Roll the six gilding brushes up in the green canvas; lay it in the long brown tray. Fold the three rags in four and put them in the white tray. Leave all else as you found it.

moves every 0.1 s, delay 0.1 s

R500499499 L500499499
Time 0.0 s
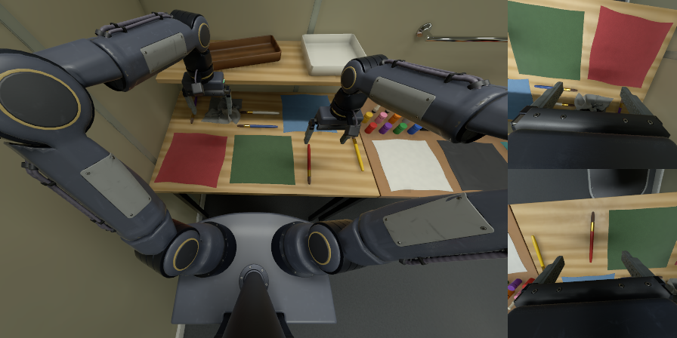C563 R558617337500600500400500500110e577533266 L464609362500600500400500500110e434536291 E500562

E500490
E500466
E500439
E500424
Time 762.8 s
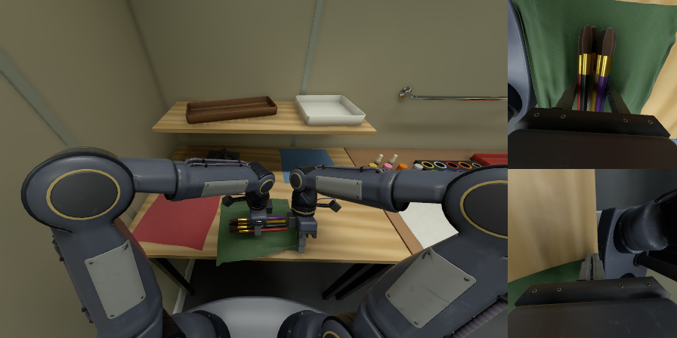C543 R535637304499588453499453412001e573543277 L502638326500600500495500600062e445543287 E500542

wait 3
L499499500
L499498500
L500497499
L500495499
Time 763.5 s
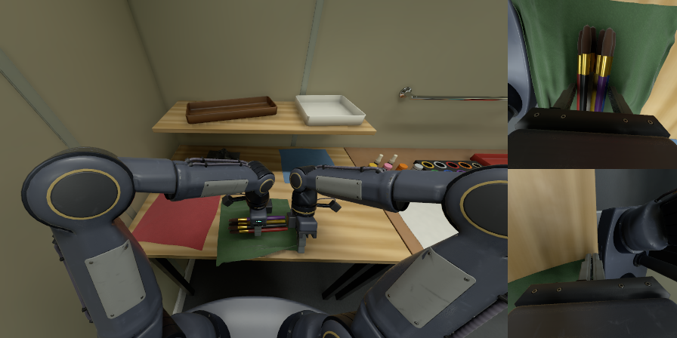C543 R535637304499588453499453412001e573543277 L502638326500600500495500600062e444543287 E500542

L500494499
L499494499
L500495499
L500496499
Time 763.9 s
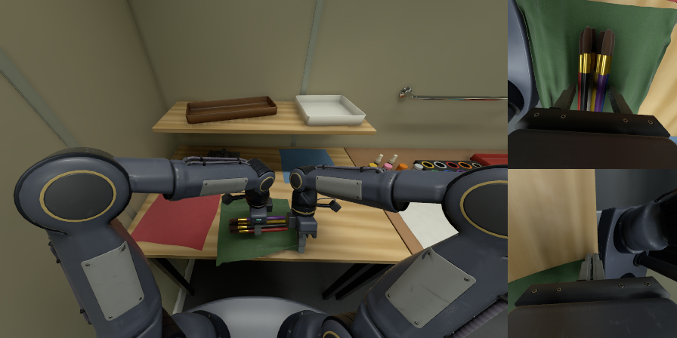C543 R535637304499588453499453412001e573543277 L502636326500600500495500600062e444543286 E500542

hold
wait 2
L499499500500500500497
hold
hold
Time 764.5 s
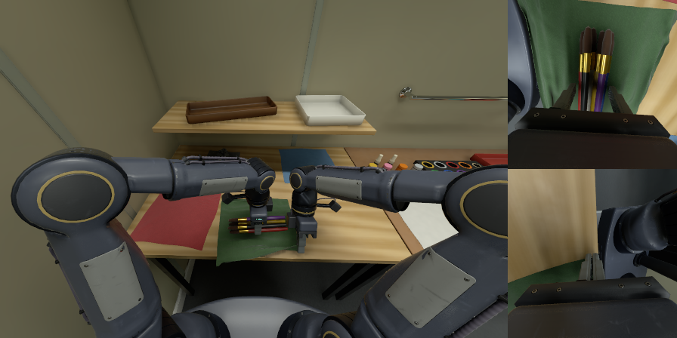C543 R535637304499588453499453412001e573543277 L502635326500600500495500600062e444543286 E500542

hold
L500500499501500500497
hold
L500499499500500500497
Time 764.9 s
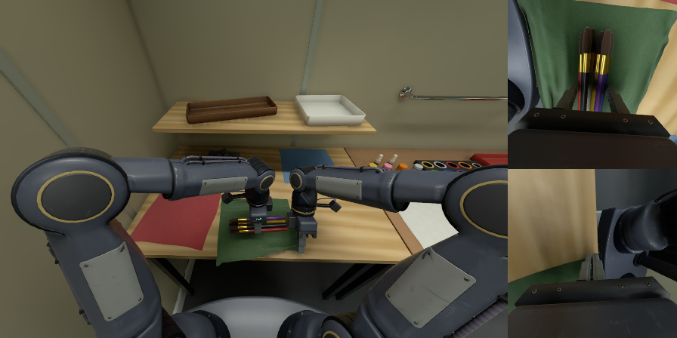C543 R535637304499588453499453412001e573543277 L502635326500600500495500600056e444543286 E500542

hold
L500499499500500500497
hold
L500500499500500500497
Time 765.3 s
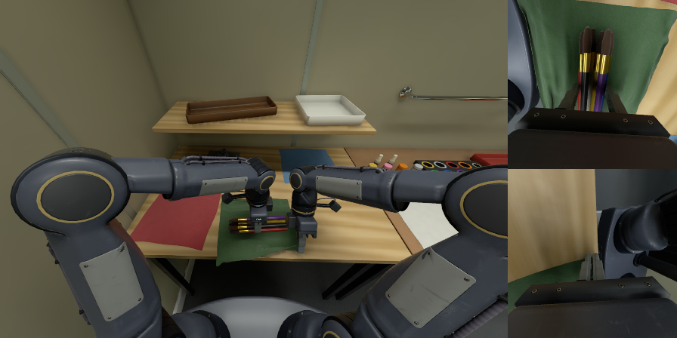C543 R535637304499588453499453412001e573543277 L502635326500600500495500600050e444543286 E500542

hold
L499500499500500500497
L499499499
L500499499500500500497
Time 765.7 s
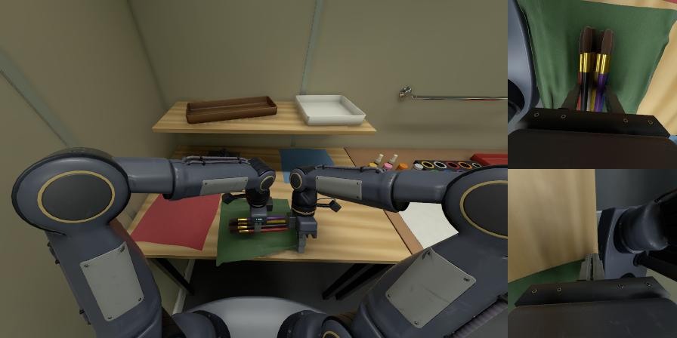C543 R535637304499588453499453412001e573543277 L502635326500600500495500600044e444543286 E500542

hold
L500500499500500500497
hold
L499500500500500500497
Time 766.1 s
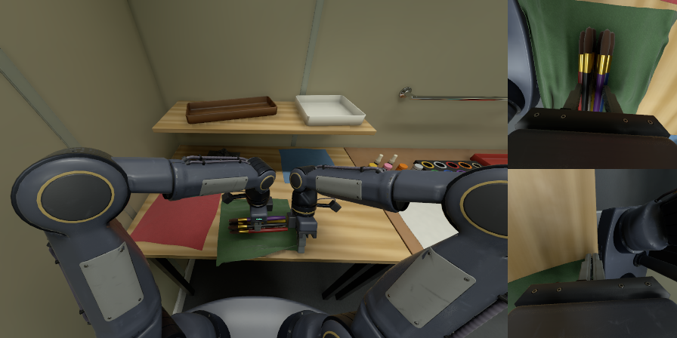C543 R535637304499588453499453412001e573543277 L502635326500600500495500600039e444543286 E500542

hold
L500499499501500500497
L500499499
L500499499500500500497
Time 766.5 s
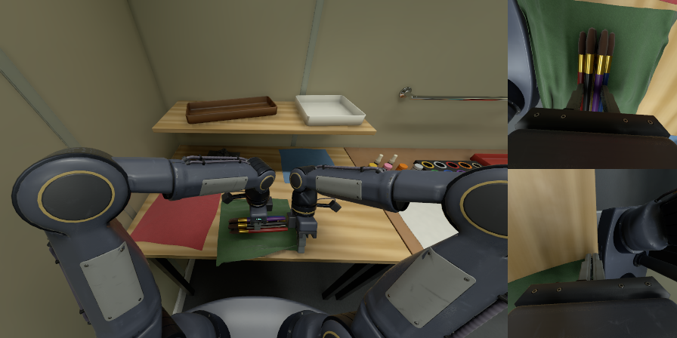C543 R535637304499588453499453412001e573543277 L502635326500600500495500600033e444543286 E500542

hold
L500500499500500500497
hold
L500500499500500500497
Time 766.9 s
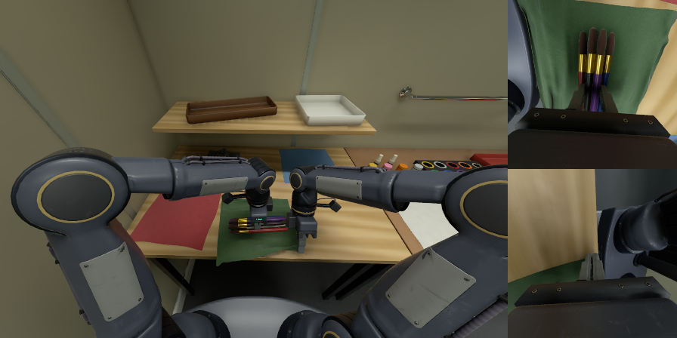C543 R535637304499588453499453412001e573543277 L502635326500600500495500600028e444543286 E500542

hold
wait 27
L499499499
hold
hold
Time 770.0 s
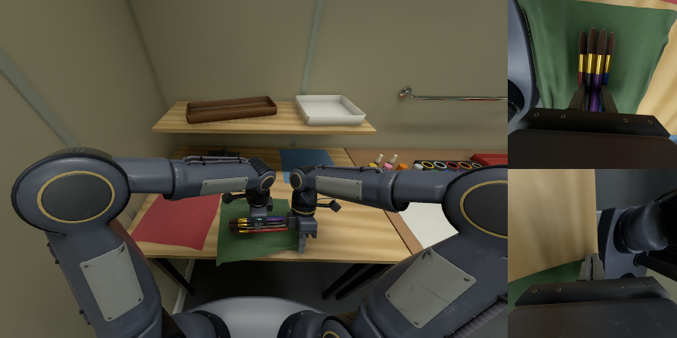C543 R535637304499588453499453412001e573543277 L502635326500600500495500600028e444543286 E500542

L500498500
hold
hold
L500499499
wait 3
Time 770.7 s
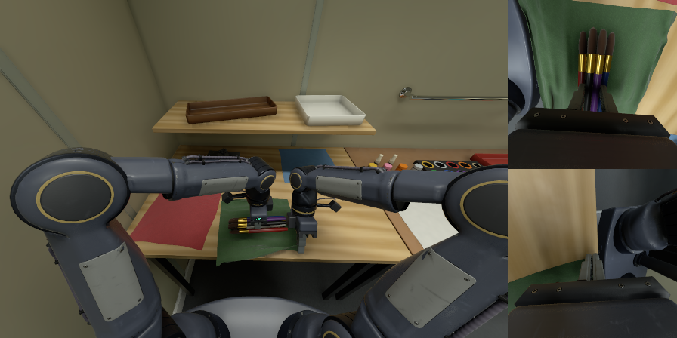C543 R535637304499588453499453412001e573543277 L502635326500600500495500600028e444543286 E500542

L500498499
hold
L499498500
L499499502
L499499503
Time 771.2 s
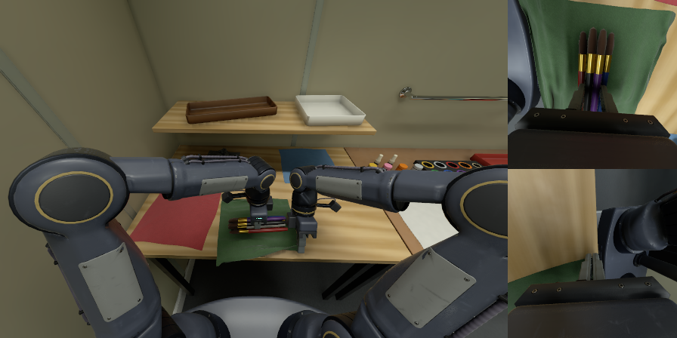C543 R535637304499588453499453412001e573543277 L502634327500600500495500600028e444543286 E500542

L500500502
L500500502
L500501501
L499501500
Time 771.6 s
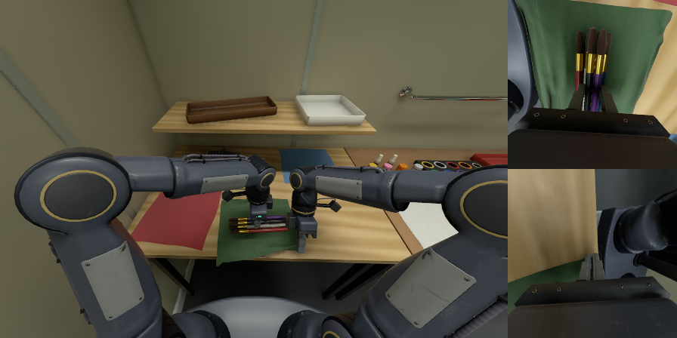C543 R535637304499588453499453412001e573543277 L502634328500600500495500600028e444543287 E500542

L499501499
L499501499
hold
hold
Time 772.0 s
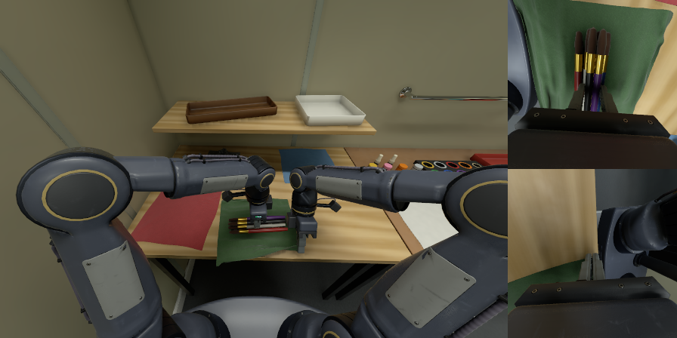C543 R535637304499588453499453412001e573543277 L502635328500600500495500600028e444543287 E500542

L500500499
hold
hold
L500499499500500500504
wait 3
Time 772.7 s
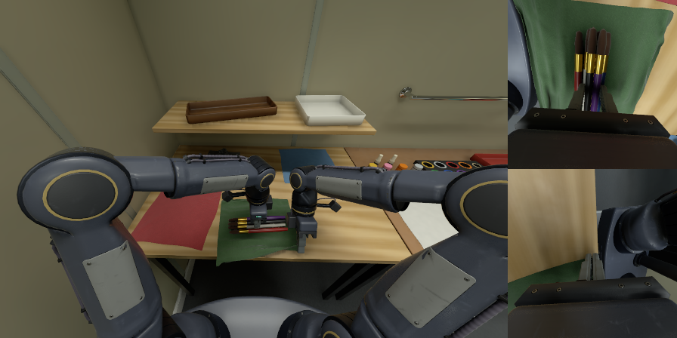C543 R535637304499588453499453412001e573543277 L502635328500600500495500600028e444543287 E500542

hold
hold
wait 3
L500499500
L500497500
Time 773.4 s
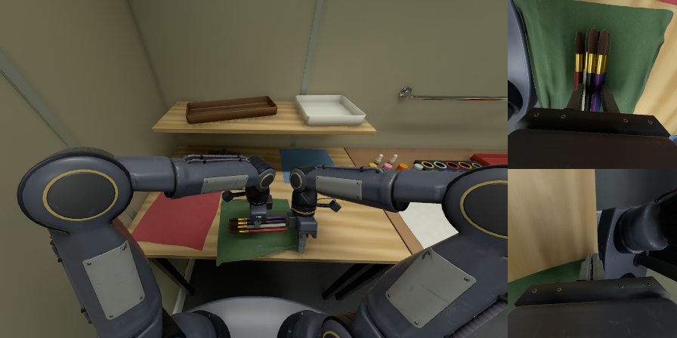C543 R535637304499588453499453412001e573543277 L502635328500600500495500600032e444543287 E500542

L500495499
L500493499
L499493499
L499492499
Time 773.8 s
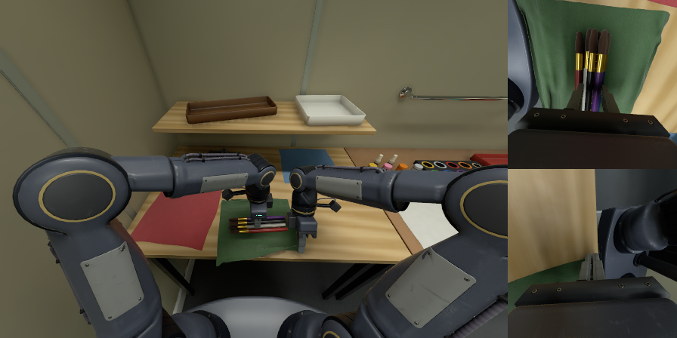C543 R535637304499588453499453412001e573543277 L502633328500600500495500600032e444543287 E500542

L498492498
L496492496
L490492492
L485492488
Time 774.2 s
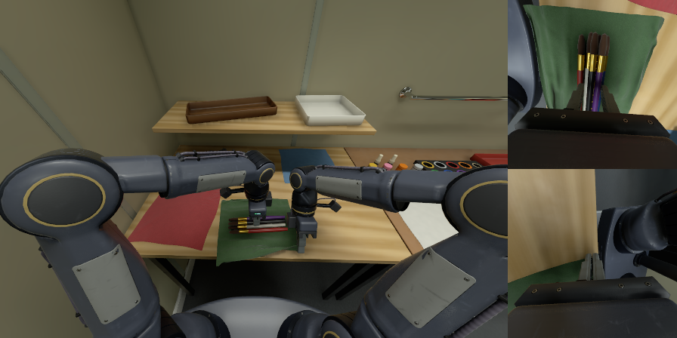C543 R535637304499588453499453412001e573543277 L500629326500600500495500600032e441542283 E500542

L481494485
L479498483
L476500480
L473500478
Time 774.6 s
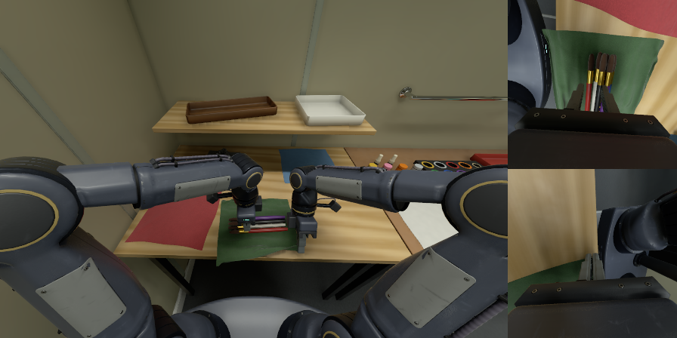C543 R535637304499588453499453412001e573543277 L491628320500600500495500600032e434540275 E500542

L471501477
L471501477
L474502478
L478502480
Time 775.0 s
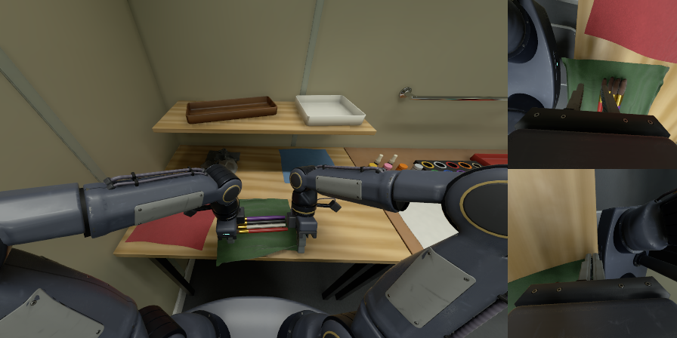C543 R535637304499588453499453412001e573543277 L479629310500600500495500600032e425539263 E500542

L484502483
L488503486
L491504488
L492505489
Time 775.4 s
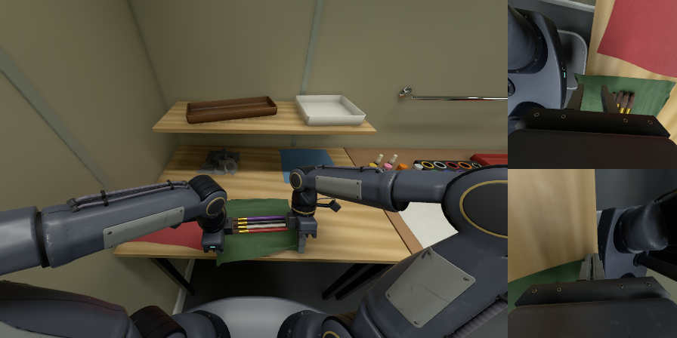C543 R535637304499588453499453412001e573543277 L473631304500600500495500600032e421540256 E500542

L494506491
L496506492
L498505494
L499504496
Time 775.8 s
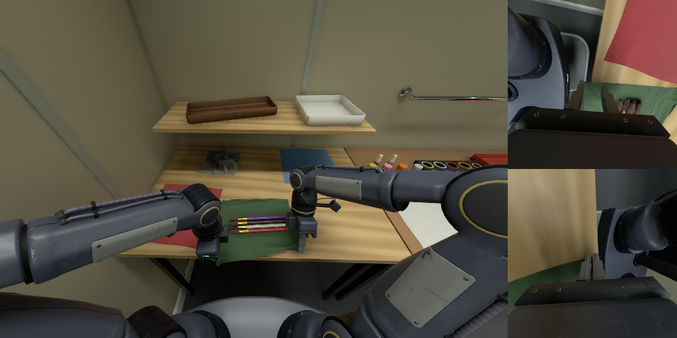C543 R535637304499588453499453412001e573543277 L471633301500600500495500600032e420540253 E500542

L499503497
L499502498
hold
hold
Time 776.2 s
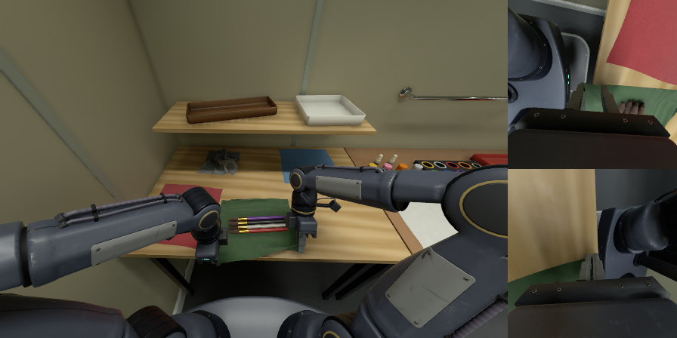C543 R535637304499588453499453412001e573543277 L471634301500600500495500600032e420540253 E500542

hold
L500500498500500500492
L500501496
L501503493
L501504492
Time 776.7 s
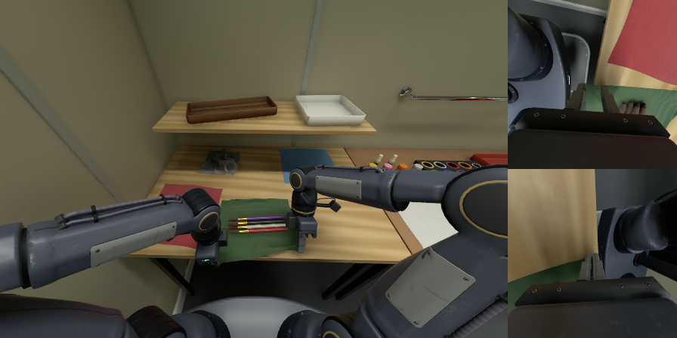C543 R535637304499588453499453412001e573543277 L471635299500600500495500600024e420540253 E500542

L500505493
L500505495
L500506497
L500506498
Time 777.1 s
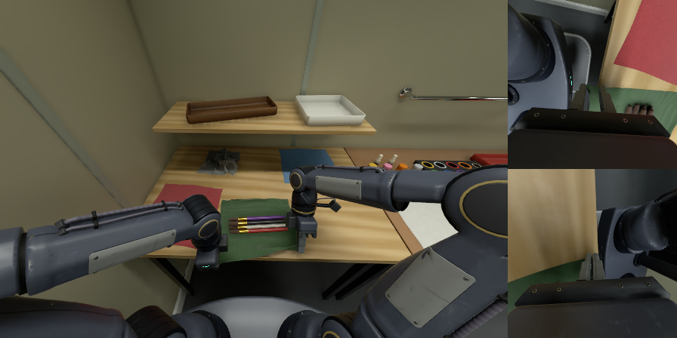C543 R535637304499588453499453412001e573543277 L471638297500600500495500600024e420540253 E500542

L500505499
L500504499
L499502500
L499500502
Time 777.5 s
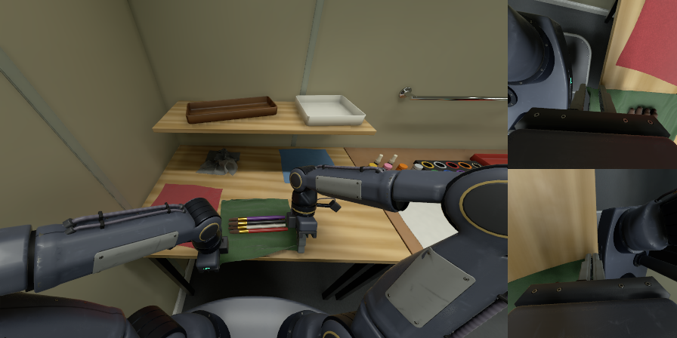C543 R535637304499588453499453412001e573543277 L471639297500600500495500600024e421540254 E500542

L500500503
L500500504
L500500505
L500500505
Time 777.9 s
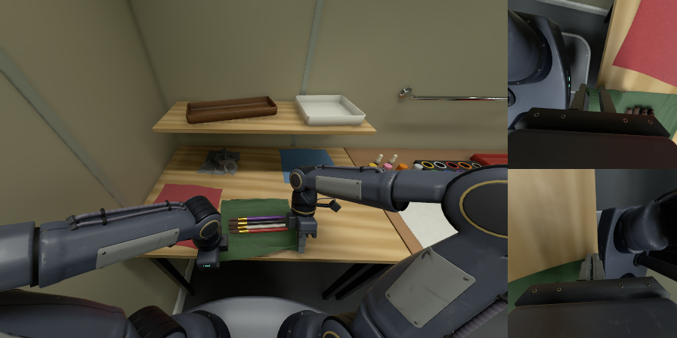C543 R535637304499588453499453412001e573543277 L471639299500600500495500600024e421540255 E500542

L500500506
L499500507
L499500507
L499500507
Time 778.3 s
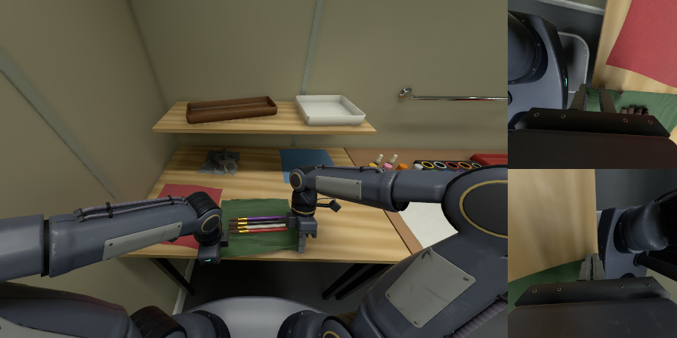C543 R535637304499588453499453412001e573543277 L471639303500600500495500600024e422539257 E500542

L500500506
L500500505
L500500504
hold
